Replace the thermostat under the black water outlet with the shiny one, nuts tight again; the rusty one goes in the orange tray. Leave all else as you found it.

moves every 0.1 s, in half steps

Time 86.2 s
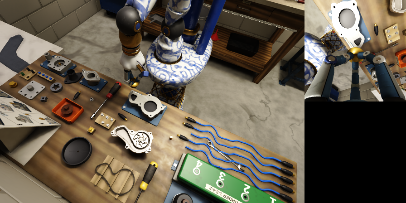C556 R484627361501600500400501494013t500487646i513508647m487508646e533527415

R402498542
R402500542
R402500544
R404500544
R402498544
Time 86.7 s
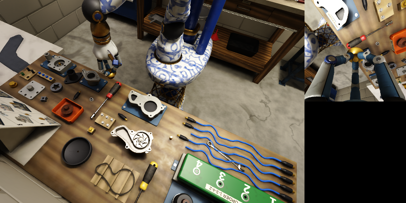C556 R458627372500600500400500494013t500487646i513508647m487508646e527530403

R404498544500502500500
R404500544e444528451
R404506544e436532455
R410518542e433532465
R437548529e441532469
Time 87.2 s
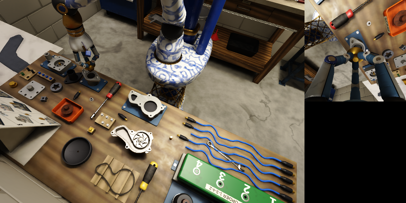C556 R435629383501600500400501495013t500487646i513508647m487508646e510538390

R469578515e457530470
R492580506e471526475
R500566502
R500538500
hold
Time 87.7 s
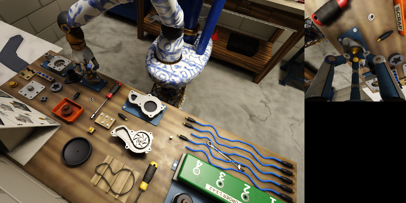C556 R430647385501600500400501495013t500487646i513508647m487508646e502545384

hold
hold
Ri482491490m514490491
hold
R502500500
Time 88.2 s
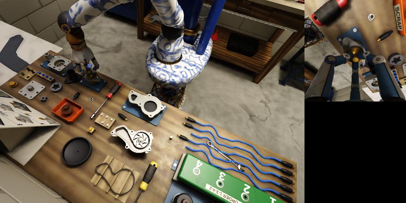C556 R430647385500600500400500495013t500487646i512508646m486508646e502545384

R504502502
R504508502
R502512500
R500512500
hold
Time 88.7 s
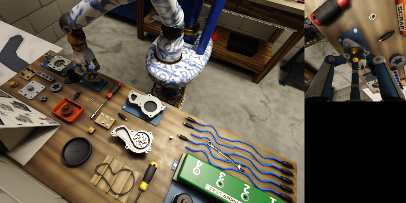C556 R431648385500600500400500495013t500487646i512508646m486508645e501545384

hold
R502506498
R502506496
hold
hold
Ri484490490m515491492
hold
hold
R502504496
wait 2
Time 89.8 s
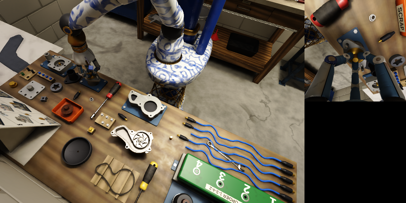C556 R431649384500600500400500495013t500487646i512508646m486508646e502545384

hold
hold
R500502498500498500500t500506497i492495495m508495496
R500502498500496500500t500501500i499500500m501500500
Rt500499500i501500500m499500500
R500500498t500498500i501501500m499501500
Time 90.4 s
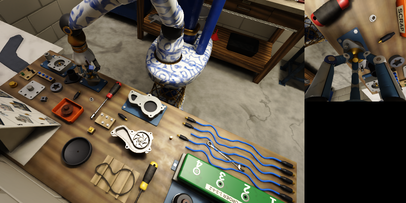C556 R431649384500600500400500493016t500485647i513509647m485508646e502545384

R500486498t500498500i502501500m499501500
R498470500500498500500t500497500i502501500m498501500
R486452505500478500500t500491500i508504500m493505500
R466446508500452500500t500486500i512506500m488507500
R443462514500430500500t500483500i516508500m485509500
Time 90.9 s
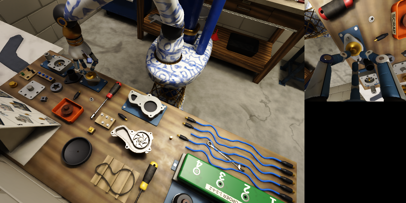C556 R428640385500600500403500476032t500476647i520512646m478513646e502543388

R427484517500416500500t500483500i516508500m485509500e443516516
R421496519500410500500i511506500m490506500e433526513
R421504519500410500500m496503500e431530517
R429520517500414500500e435532519
R441538515498420500500e441534515
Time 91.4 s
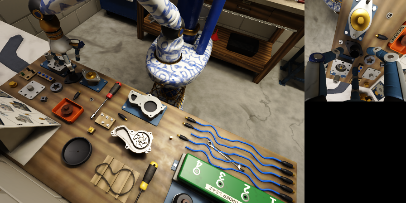C556 R410638389501600501444501417065t500459647i535520647m464521647e484550393

R466552508498450502500
R488556503
R500534500
hold
R502500500
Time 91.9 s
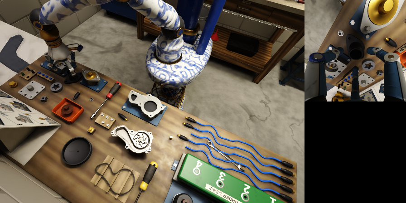C556 R403649391500600500471500404066t500459647i535520647m465521647e478554393

hold
R500504500t500503500i498499500m502498500
R502524498t500508500i493496500m507496500
R502542498t500512500i490494500m510494500
R500536498500498500500t500512500i490494500m510494500
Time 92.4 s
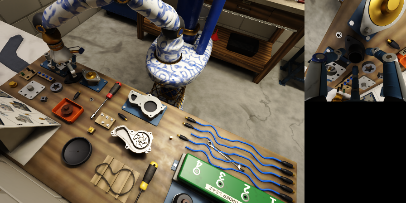C556 R404653391500600500471500404057t500464647i532518647m468519647e477556392

R500516500t500512500i490494500m510494500
R502504500500500500500t500502499i497499499m502498499
Rt500506498i492495497m508495497
Rt500511495i486491493m514492493
R500500500t500511496m513493495
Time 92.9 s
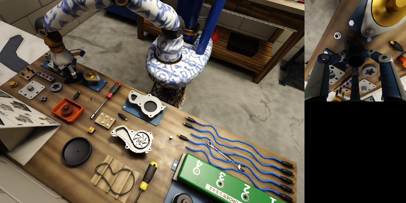C556 R404657391500600500471500404035t500475646i523513646m478512646e476557392

Ri488493495
R500496500
R500480500
R500458500m511494495
R500426500
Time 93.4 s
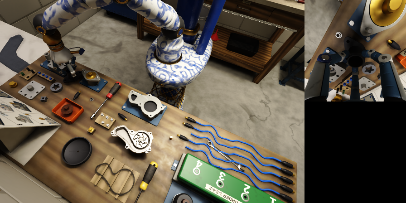C556 R404652390500600500471500404034t500475646i522513646m478512646e477555393

R504400500500506500500t500510496i487492494m512494495
R518402497500532500500t500512495i485491493m514493494
R536422492500562500500t500513494i483490491m516491492
R559452487500580500500t500514494i482489491m517491492e561470483
R575476485500590500500
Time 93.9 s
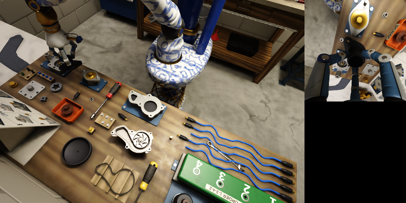C556 R411631389499600500437499423034t500476645i522513646m478512645e490545393

R583492484500592498500
R581504484500590498500
R567520485500582498500
R546530490500566498500
R524522497502538498500
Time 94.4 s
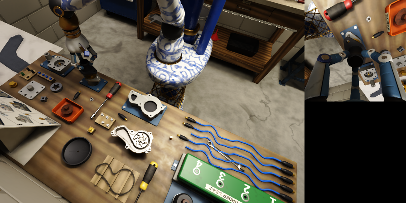C556 R430634385500600500401500489034t500476645i522512646m478513645e505540390

R508508498502512500500
R502500500500502500500
hold
hold
R500504498500502500500
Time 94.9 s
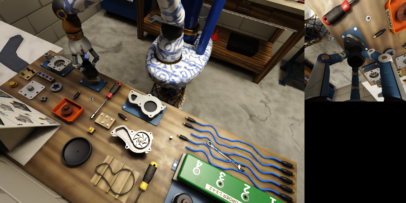C556 R431635385500600500400500495034t500476645i522512646m478513645e506540390

R500508498500506500500
R500510498
R500512500
R500514500
R500518500
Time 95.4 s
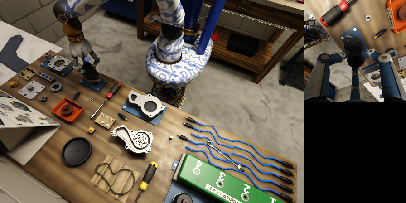C556 R431638385500600500400500497034t500476645i522513646m478513645e505541388

R500518500e497508488
R502516500
R502510500
R500504500
hold
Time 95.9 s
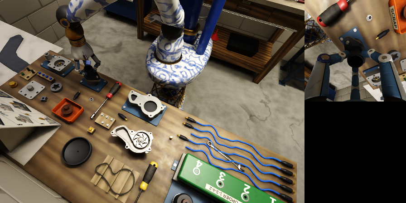C556 R431642385500600500400500498034t500476645i522513646m478513645e504543386

hold
hold
R500500500500498500500t500507497i490495496m509495496
R500500500500496500500t500500499i499500500m501500500
Rt500499500i501500500m499500500
R500496500t500499500i502500500m499501500
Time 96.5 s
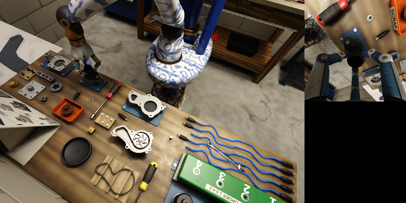C556 R431642385500600500400500496036t500474645i523513646m477513646e504543386

R500484500500502500500t500498500i502501500m499501500
R500470498500506500500t500498500i502501500m498501500
R503452486500512500500t500494500i504503500m495503500
R503444470500518500500
R504462446500526500500t500495501
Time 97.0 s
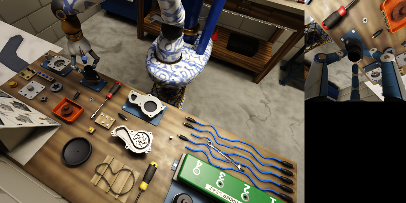C556 R431632381500600500400500504047t500469646i528516646m473516646e507541388

R507490426500530500500
R508514418500532500500i501501501m499501501
R507528424500534500500
R507546436498534500500e502540450
R506562448498532500500
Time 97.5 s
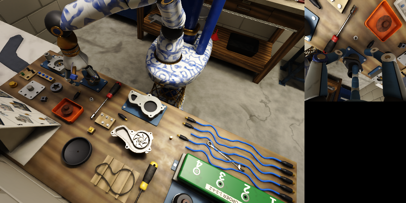C556 R433637362500600500406500534052t500466647i529517647m471517647e509548376

R503576470500524500500
R501586488500514500500
R500578498
R500562502
R502534502
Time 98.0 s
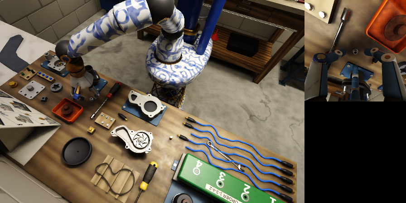C556 R434657358500600501411500545052t500466647i529517647m471517647e505558369

hold
hold
hold
R498518500t500503500i497498500m503498500
R498534500t500509500i492495500m508495500
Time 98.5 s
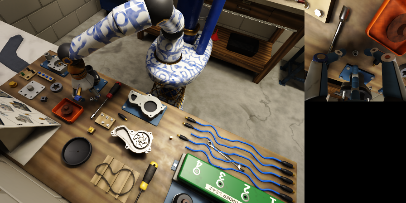C556 R434659358500600500411500545052t500466647i529517647m471517647e505559368

R498528500t500512500i489494500m511493500
R500512500t500512500i489493500m511493500
Rt500512500i489493500m511493500
Rt500512500i489494500m511494500
Rt500504499i495497498m506497498
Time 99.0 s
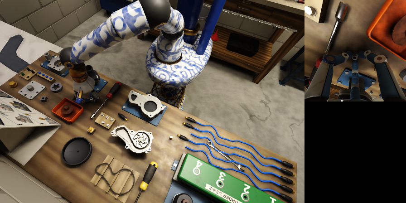C556 R433663358500600500411500545019t500483647i516509647m484509647e504560367

Rt500508497i490494495m511494495
Rt500511494i486492491m515492491
Ri486493493
Rm513493493
R500496502m512492493
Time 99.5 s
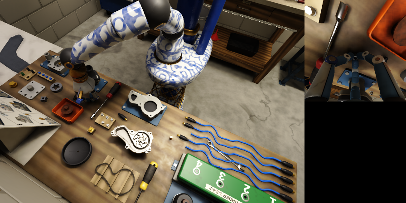C556 R434664358500600500411500545008t500488646i511506646m490506646e504560367

R500480502
R500458500e514484507
R500428500e521474515
R502408504500498500500e525462525
R507408526500496500500e524452537
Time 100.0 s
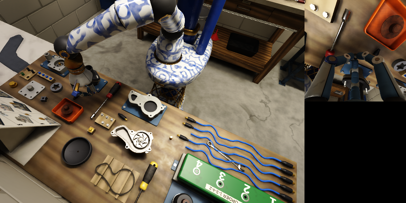C556 R434649358500600500411500545008t500488646i510506646m489505646e508554371

R514422551500492500500e526448545
R523450577500490498500e524450549
R526480589500490498500e518456549
R521512575500492498500e507474532
R514532551502494500500
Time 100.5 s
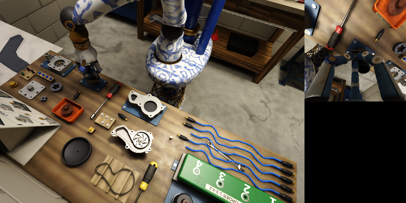C556 R439639377500600499407500538008t500488646i510506646m489505646e513542383

R507526526502496500500
hold
hold
hold
R500504498i488492493m513493493
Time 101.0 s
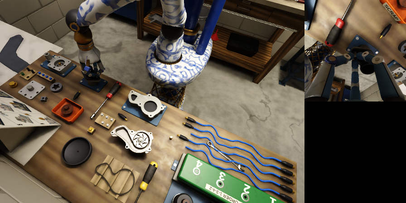C556 R440642380500600500407500536008t500488646i510506646m489505646e512542383

R500508498
R500510498
R500508500
R500510500
R500512500502502500500
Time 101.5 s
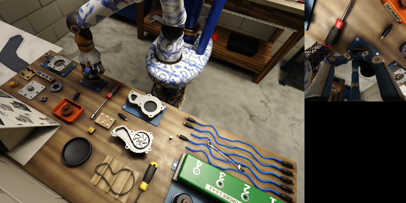C556 R440644380500600500407500536007t500488646i511505646m490505646e511543383

R500512500502514500500
R500512500500526500500
R500510500500532500500m510493494
R500510500500530500500
R500510500500520500500i486495492m510493494
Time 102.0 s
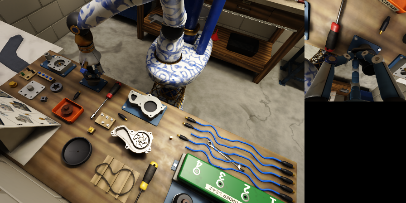C556 R440644380499600500416499555006t500488646i512504646m493505644e512544380

hold
hold
Rt500508497i489497495m507494496
Rt500503499i496499499m502498499
R500510500500502498500t500499500i500500501m499500500
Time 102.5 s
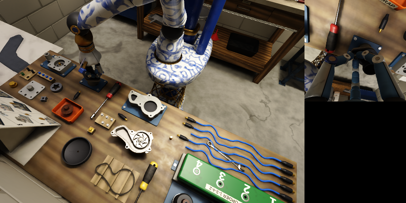C556 R440644380499600500418499558007t500488646i513504646m493506644e512545380

R500510500500500498500t500499500i501500500m499501500
R500510498500492500500t500498500i501501500m497501501
R500508498500484500500t500498500i501501499m496502501
R500508498500480500500t500493500i504504499m492504502
R498506500500482500500t500486500i510509499m484508503
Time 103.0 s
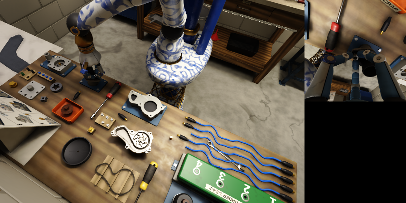C556 R440646380500600500413500550015t500484646i516506646m489507644e512544381

R494502506500488500500t500480500i515512500m478511503
R487498511t500482501i516511501m481510502
R479498517t500484501i515510501m484509501
R473498521t500485500i515509500m486508500
R481500515t500486500i513508500m487508500
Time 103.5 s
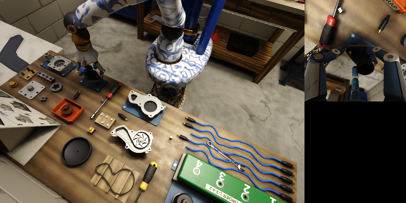C556 R436646383500600500411500545063t500460647i534519647m466520647e508545382

hold
R500500500m495503500
hold
R500494500t500503500i497499500m502498500
R500462500t500509500i492496500m508495500
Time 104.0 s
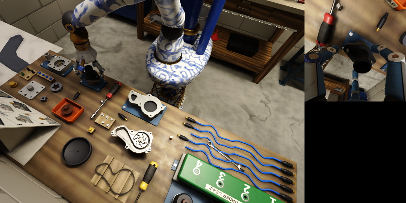C556 R435645384500600500411500545087t500449647i545526646m455526647e507545382

R502432494498504500500t500512500i489494500m510494500e525482515
R511434466500516500500t500512500i490494500m510494500
R523454435500530500500t500512500i490494500m511494500
R530484413500536500500t500513500i490494500m511494500
R532512411500538500500t500513500i490494500m511494500
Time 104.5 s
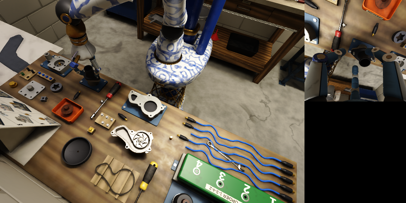C556 R438632374500600500419500558055t500465647i532518647m469518647e516544380

R526542421500538500500t500511500i490494500m511494500
R521566437500534500500t500506500i494497500m505497500
R512584464500522500500t500504500i496497500m505497500
R505588488498508500500t500503499i497498499m504498499e488538465
R500570500t500509496i490494496m511494495
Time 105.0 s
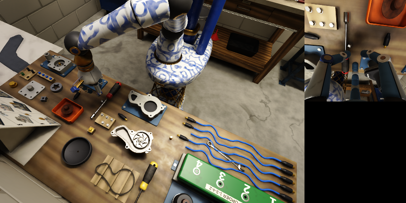C556 R443648358500600501438499578030t500478647i521512647m480512647e517554368

R500542502t500501499i499500499m502499499
R500518502t500498501i500500501m498501501
Ri503502502
R500500500
hold
R500500500
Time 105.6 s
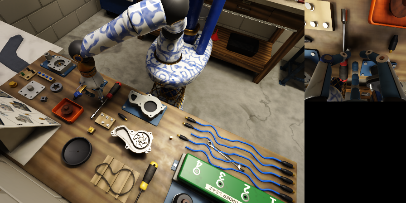C556 R443656358500600500438500578026t500479647i519511646m482511647e516556367

R502508502500498500500
R504516504
R502516504
R500510502
R500506500
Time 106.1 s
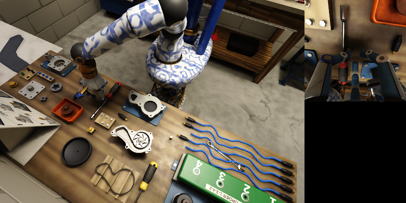C556 R444659359500600500437500577026t500479647i519511646m482511647e515557366

R500504500
R498502502
hold
R496500504
R496500506
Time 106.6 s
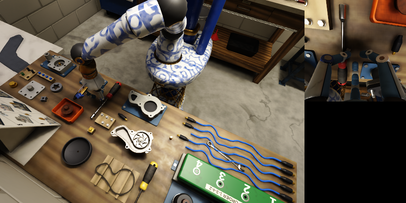C556 R444660359500600500437500578026t500479647i519511646m482511647e514557366

R496500508
R496500506
R496500506
R496502506
R496502506
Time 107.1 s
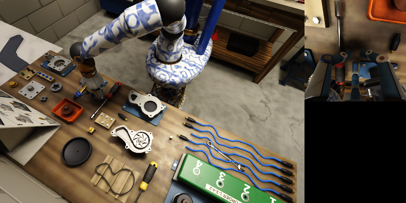C556 R442660361500600500437500578026t500479647i519511646m482511647e513557367

R496502504t500499500
R496500504
R496496504
R498492504
R500488500
